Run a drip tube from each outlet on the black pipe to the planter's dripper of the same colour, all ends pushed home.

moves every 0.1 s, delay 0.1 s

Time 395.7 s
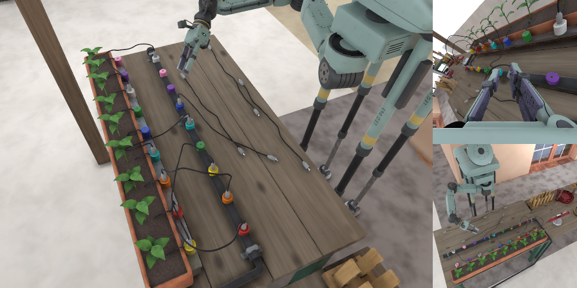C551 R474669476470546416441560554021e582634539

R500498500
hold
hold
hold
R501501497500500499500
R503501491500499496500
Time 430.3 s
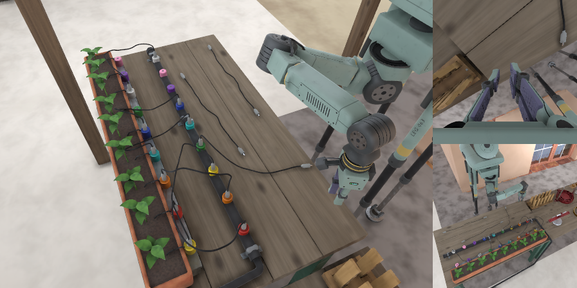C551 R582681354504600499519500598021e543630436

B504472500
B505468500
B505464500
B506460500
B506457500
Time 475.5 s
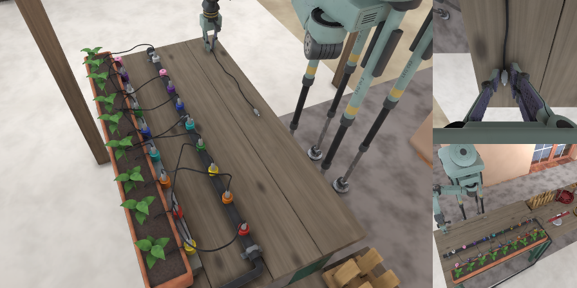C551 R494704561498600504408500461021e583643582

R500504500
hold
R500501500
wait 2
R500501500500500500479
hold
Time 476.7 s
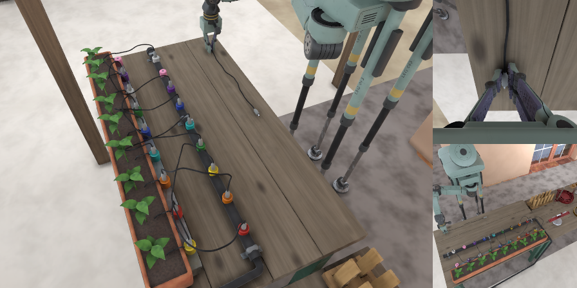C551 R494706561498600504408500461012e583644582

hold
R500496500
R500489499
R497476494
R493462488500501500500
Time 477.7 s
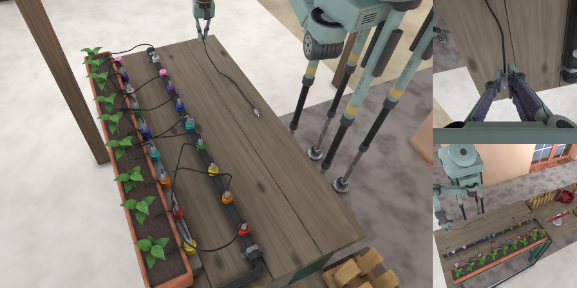C551 R485682545491599494401491487011e575634578

R477484467463523517500
R481488473467517514500
R487493482476511510500
R493496490486505506500
R497499496493502503500
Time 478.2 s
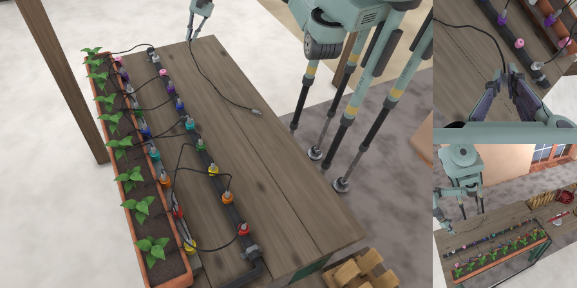C551 R475675532462580454408473528011e581651583

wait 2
R501500500
hold
R499501496498500501500e501499500
R494503487492498501500e498506500
R487505475482497502500e491514500
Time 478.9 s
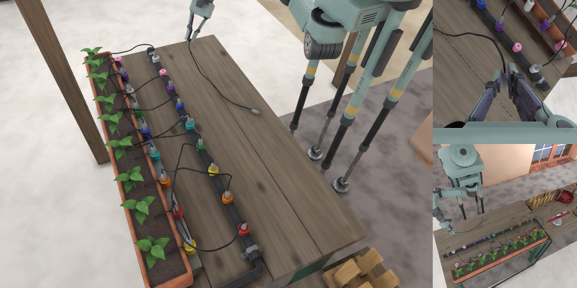C551 R475675531460578451409473530011e583655583

R479504467472498503500e488525498
R472503466463502505500e491538497
R467501472458507506500e494548495
R465502482459511507500e496553492
R468505492466513507500e500548491
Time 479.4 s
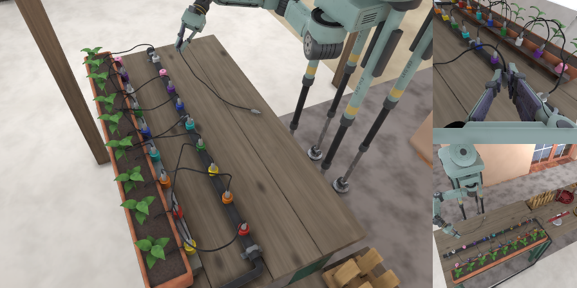C551 R464677516456541420410485542011e578669582

R475506498475512506500e501541490
R483506501484509504500e501530492
R491504502492505502500e500517495
Re500506498
hold
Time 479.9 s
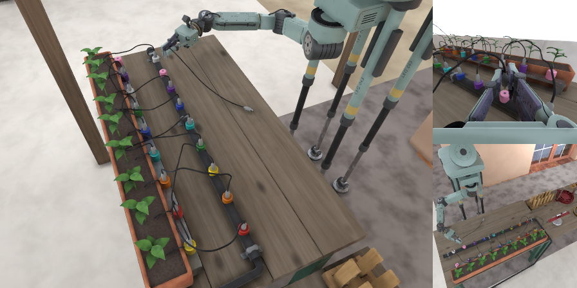C551 R453679514441505419419498559011e578687578

hold
hold
hold
hold
R500502500
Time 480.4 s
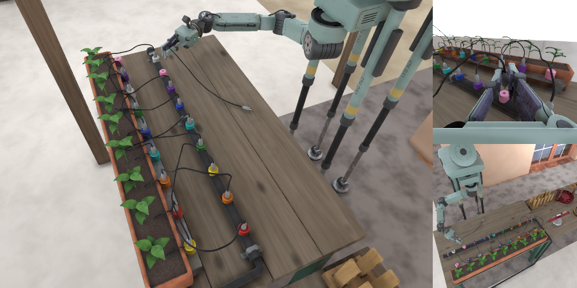C551 R452679514440504420420498560011e578687578

R501509501
R502517502
R502521503
R501519501
R498513496
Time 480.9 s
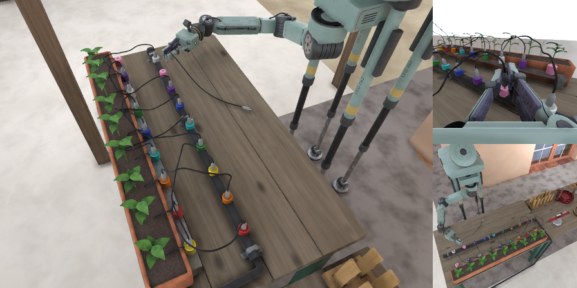C551 R453685515440504420420498560011e579691576

R494507491
R491503487
R490501486
R491500489
R494499492
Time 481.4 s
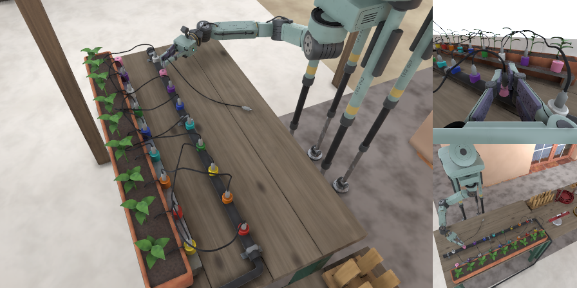C551 R450689511440504420420498560011e575693575

R497500496
hold
hold
R500501500
R500504500
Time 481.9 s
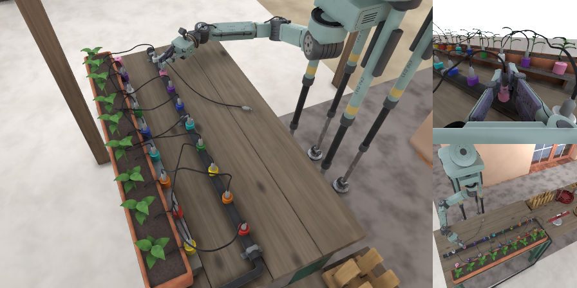C551 R448689508440504420420498560011e573693574

R500508500501500499500
R500511500
R499514499502500498500
R499517499503500498500
R499520498504499497500
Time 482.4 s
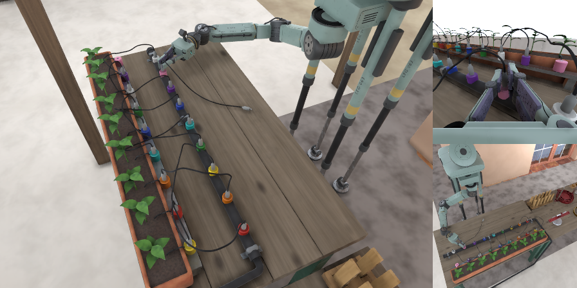C551 R448691509440504420420498560011e574694574

R499519498
R499520498
R499520498503500496500
hold
hold
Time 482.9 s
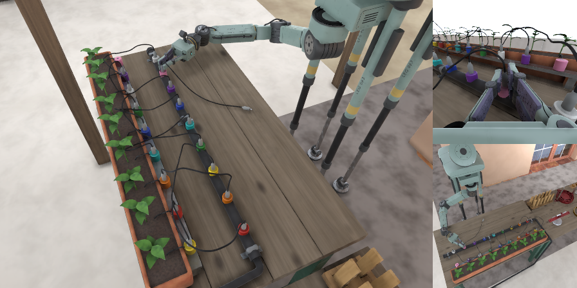C551 R448692509440503420420498560011e573695573

R499513499502499497500e499493503
R500506499501499499500
R500502499500499499500
R500499499
hold
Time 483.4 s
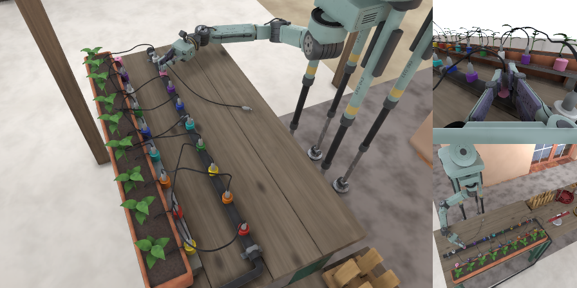C551 R448692509440503420420498560011e574694574

hold
R500499499500500500510
hold
hold
hold
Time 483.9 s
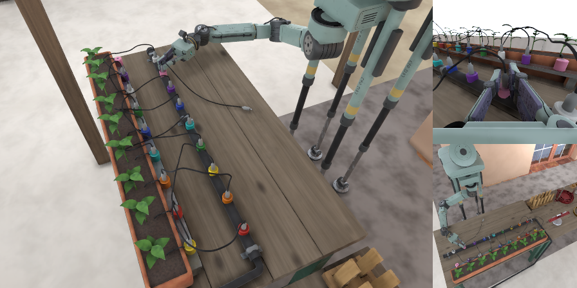C551 R448691508440504420420498560018e574693574

R501500502
R504500506
R509499513
R517492524501500496500
R523484531501500490500
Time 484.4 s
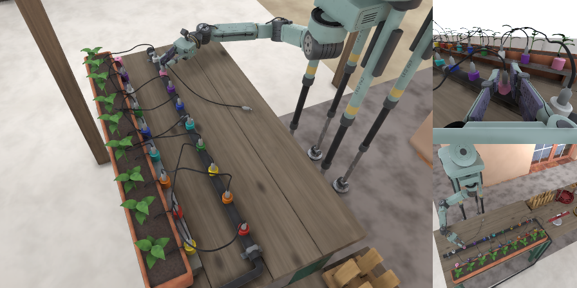C551 R451691512440504420420499560021e576694574

R520475527501502476500e517449520
R512472515500504463500e504436517
R505464508499507457500e492418512
R503459504499510458500
R502462501500509468500
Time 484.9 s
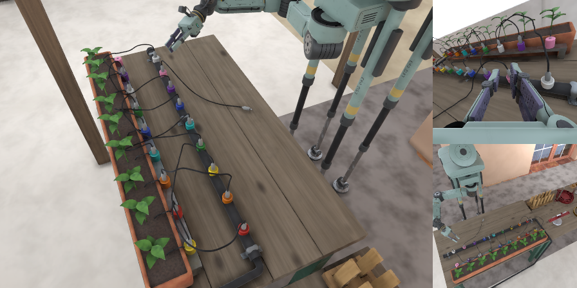C551 R458677522445535424434538565021e581667582

R501474500500506481500
R499486500499503492500
hold
R500499500
R500500500500500500500
